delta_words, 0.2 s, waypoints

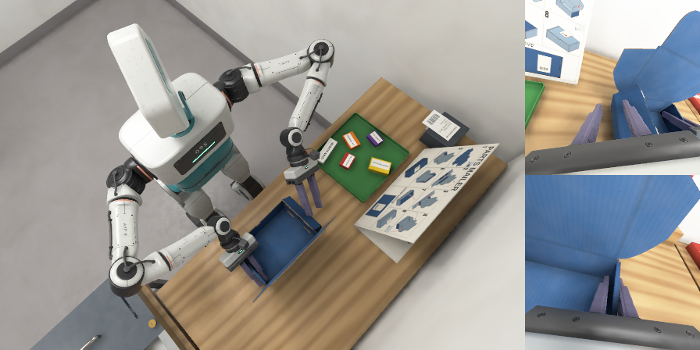R -102 1181 59, 46 65 -60, -70 -15 -70, 17. L 86 1109 291, 27 57 -77, -62 -50 -60, 48. Base. Camera 1212, -8 93 35, 100 8 0

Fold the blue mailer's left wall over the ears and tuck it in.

R left 1 down 6 near 2 tipnear 2 tipright 1 close 1 L left 7 down 2 near 34 tipnear 5 ccw 1 tipleft 2 open 2 B500500500
